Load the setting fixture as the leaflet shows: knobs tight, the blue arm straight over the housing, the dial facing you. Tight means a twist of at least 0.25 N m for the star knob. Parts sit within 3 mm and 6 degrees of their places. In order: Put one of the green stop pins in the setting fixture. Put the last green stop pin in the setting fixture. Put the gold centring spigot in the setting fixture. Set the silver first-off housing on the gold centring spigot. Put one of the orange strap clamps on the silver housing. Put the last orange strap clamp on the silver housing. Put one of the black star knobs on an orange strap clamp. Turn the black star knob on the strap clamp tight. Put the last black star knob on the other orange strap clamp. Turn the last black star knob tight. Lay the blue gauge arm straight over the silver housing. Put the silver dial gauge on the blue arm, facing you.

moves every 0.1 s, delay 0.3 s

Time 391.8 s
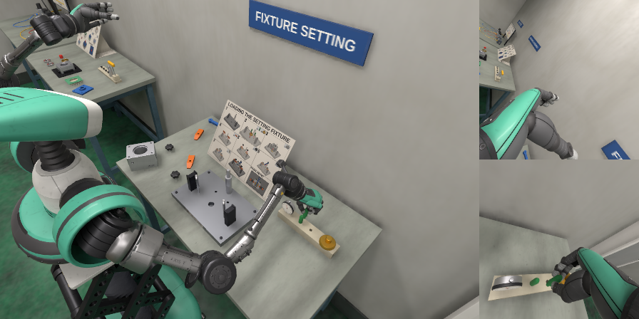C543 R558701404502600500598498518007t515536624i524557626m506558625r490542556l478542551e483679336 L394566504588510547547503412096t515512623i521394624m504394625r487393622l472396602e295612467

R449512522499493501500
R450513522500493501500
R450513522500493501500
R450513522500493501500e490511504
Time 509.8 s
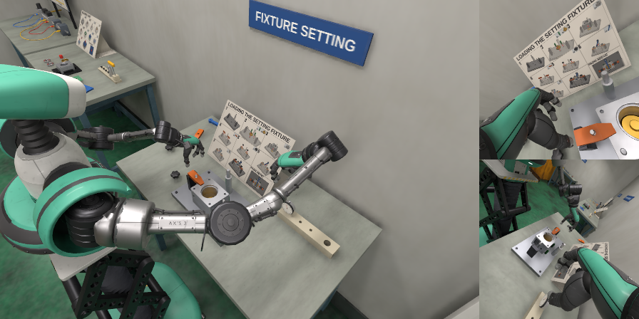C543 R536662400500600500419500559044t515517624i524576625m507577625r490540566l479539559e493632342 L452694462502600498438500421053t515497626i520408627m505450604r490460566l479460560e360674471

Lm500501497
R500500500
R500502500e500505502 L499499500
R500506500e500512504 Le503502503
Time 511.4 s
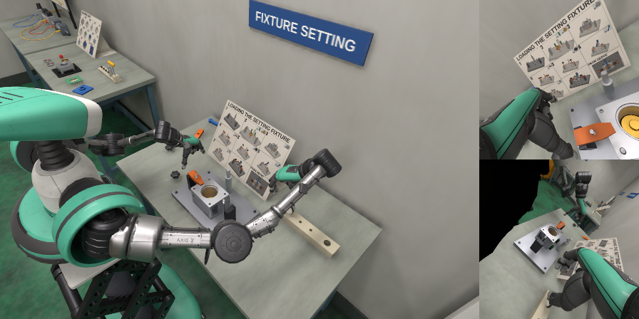C543 R536678400501600500419501559044t515517624i524576625m507577625r490540566l479539559e494654343 L452694462502600498438500421071t515512623i515396624m506457574r490460566l479460560e367687474

R499515500e503519499 Le506490522
R499512500e502515499 Le504489519
R500509500e502511499 L499500500e503492513
R500505499e501507499 Le502496508
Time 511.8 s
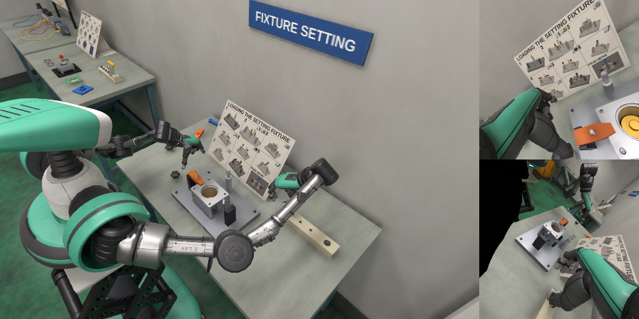C543 R536686400501600500419501559044t515517624i524576625m507577625r490540566l479539559e495663342 L452694462502600498438500421071t515512623i515396624m506457574r490460566l479460560e372691478

hold
hold
R499500500
hold
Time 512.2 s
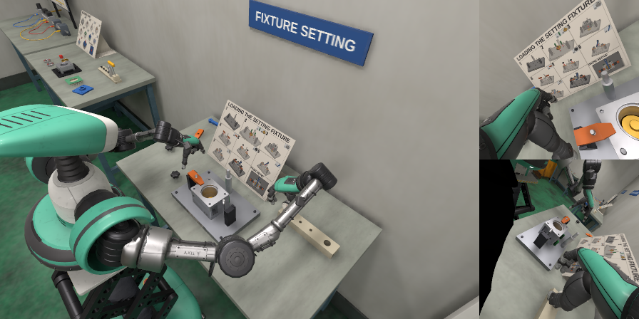C543 R536690400501600500419501559044t515517624i524576625m507577625r490540566l479539559e496668342 L452694462502600499438500421071t515512623i515396624m506457574r490460566l479460560e373687484

hold
hold
L498503512499493499500t500495501i500505501e493492508
L496505524498487498500t500490501i500510501e485484514
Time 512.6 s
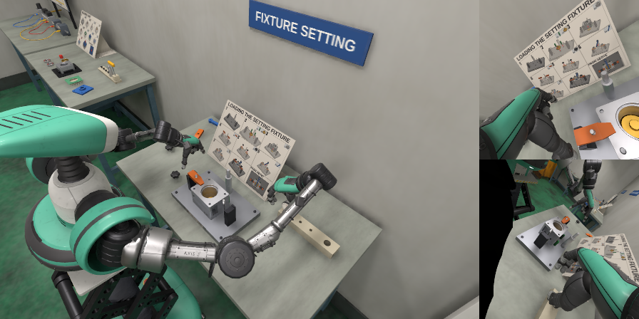C543 R536690400501600500419501559044t515517624i524576625m507577625r490540566l479539559e496668342 L452694462502600498438500421071t515512623i515396624m506457574r490460566l479460560e374687485

L495506533498483496500t500487501i500511500e480480516
L495507534498482495500t500487500i500508499e480482513
L494508533498480495500t500488500i500508499e484490508
L494508532498480495500t500487500i500512500
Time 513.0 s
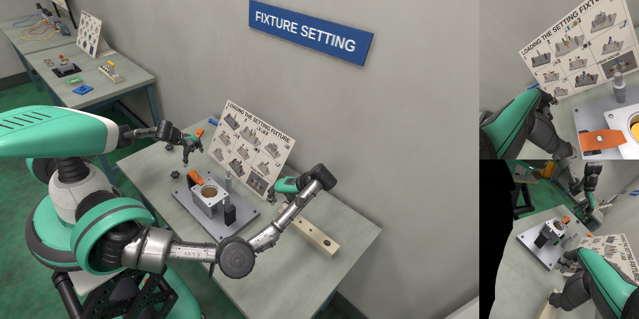C543 R536690400501600500419501559044t515517624i524576625m507577625r490540566l479539559e496669342 L452695468504600497447500415058t515504624i515405626m506457574r490460566l479460560e371684487

L495508530498480495500t500496500i500503500
L495508529499481495500t500490500i500509500m500500498r500500498l500500499
L495508529499481494500t500498500i500504500m501500500r499500500l500501500
L495508528500481494500t500497500i500504500r500500501
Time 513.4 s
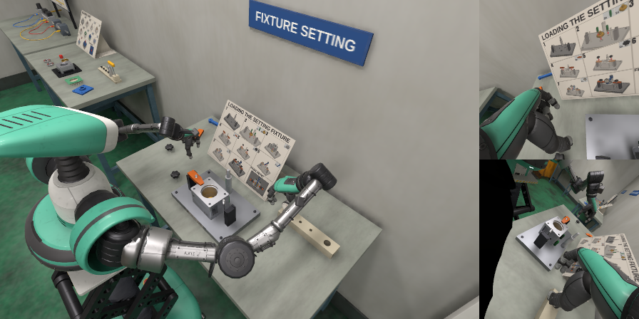C543 R536690400501600500419501559044t515517624i524576625m507577625r490540566l479539559e496668342 L450699481512599496472500404036t515489624i515418625m506457574r490460566l479460560e364680491

L495508527500480494500t500497500i500505500r500500501
L495507527501480495500t501488498i501513498m500500497r500500497l501499498
L495508526501480495500t500499500i500501500m499500500r500500499l501500500
L495508526501481495500t500503500i500494500r500500501e500502499
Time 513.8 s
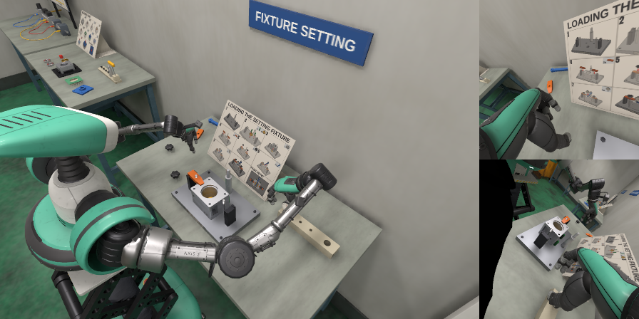C543 R536690400501600500419501559044t515517624i524576625m507577625r490540566l479539559e496668342 L449702492520598499498500400030t515485624i515423625m507457574r490460566l478461560e361682491

L496508526502481495500i499492501l500500501e501501500
L496507527502480495500
L496508526502480495500
L495508526503481495500
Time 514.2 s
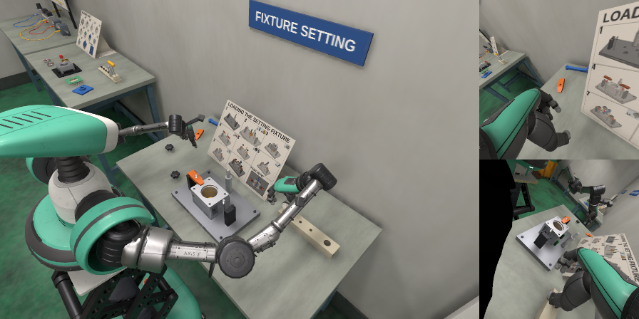C543 R536690400501600500419501559044t515517624i524576625m507577625r490540566l478539559e496669342 L447705503527596507525500403026t515482624i515424625m506457574r490460566l479461559e360684490

L495508527504481495500
L496508527504480495500
L496508527503480495500
L496508528504481496500
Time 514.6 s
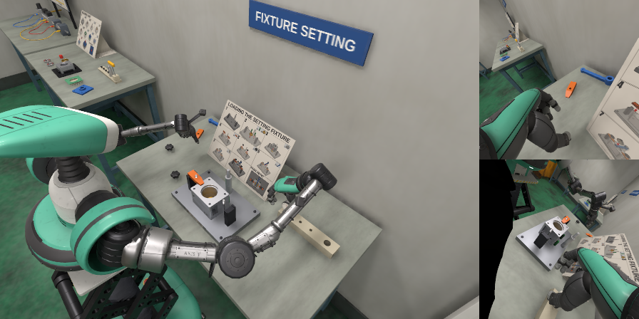C543 R536690400501600500419501559044t515517624i524576625m507577625r490540566l479539559e496669342 L445708516530593519553500415029t515483624i515422625m506457574r490460566l479461560e362685489

L496508530504481496500
L496509530505481496500
L496509531505480497500e516496497
L496509533505480497500e519496495
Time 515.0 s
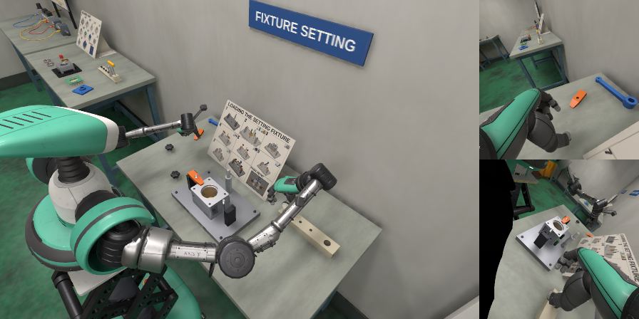C543 R536690400501600500419501559044t515517624i524576625m507577625r490540566l479539559e496669342 L444711526529591530572500430029t515483624i515422625m506457574r490460566l479461560e365686488

L496510536505481497500
L496512537505482498500
L496512533505485498500
L497511526504489499500
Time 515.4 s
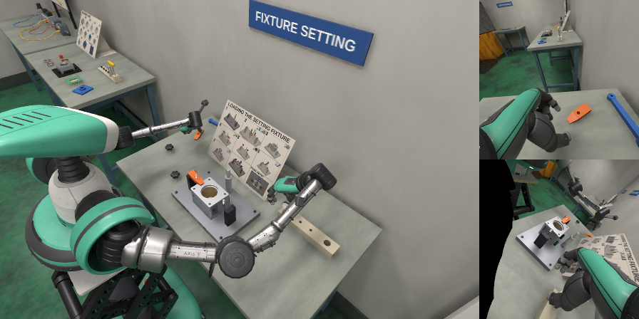C543 R536690400501600500419501559044t515517624i524576625m507577625r490540566l479539559e496668342 L442716542522587544590500455029t515483624i515422625m506457574r490460566l479461560e374685485

L498507514502494499500
L499502505
hold
hold
